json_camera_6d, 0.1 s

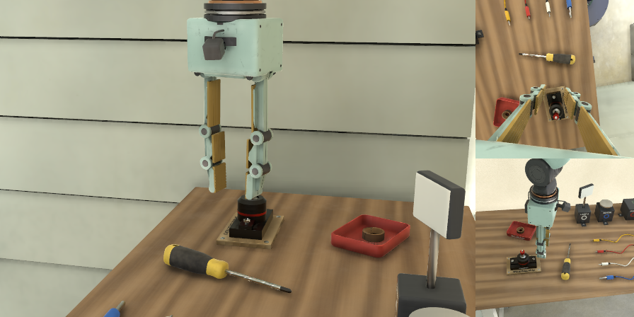R -4 30 949, 0 97 26, -86 -13 50, 52. Camera 1234, 0 -97 -25
{"arm": {"position": [-0.004, 0.030, 0.949], "rotation": [-0.518, 0.220, -0.826, -0.855, -0.132, 0.501], "gripper": 0.052}}

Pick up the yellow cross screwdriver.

{"arm": {"position": [-0.014, 0.034, 0.935], "rotation": [-0.768, 0.154, -0.621, -0.640, -0.195, 0.743], "gripper": 0.060}}
